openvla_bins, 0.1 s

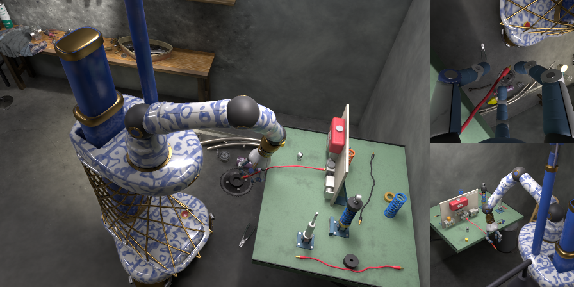R 140 124 1546, -31 62 72, -46 -76 46, 45, tips 0 -30 147, 27 15 147, -27 15 147. Base. Camera 1923, 0 -64 -77

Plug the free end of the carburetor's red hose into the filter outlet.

128 128 128 128 128 128 81 128 128 128 128 128 128 128 128 128 128 128 128
